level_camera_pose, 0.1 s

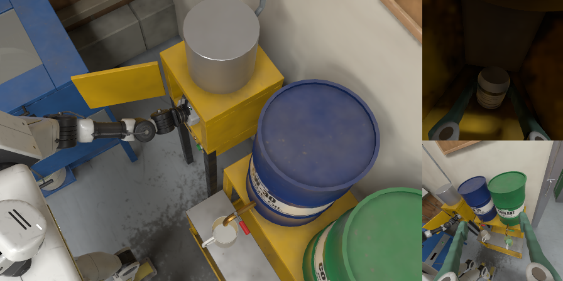R 88 823 -207, 44 50 75, 81 14 -57, 124. L 7 1421 732, 82 27 50, 52 0 -86, 60. Camera 2281, -2 93 37, 100 2 0
R522706198544550575581514443124 L502855433582527550552500414060

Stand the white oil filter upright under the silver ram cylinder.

L502856433582528550552500415051
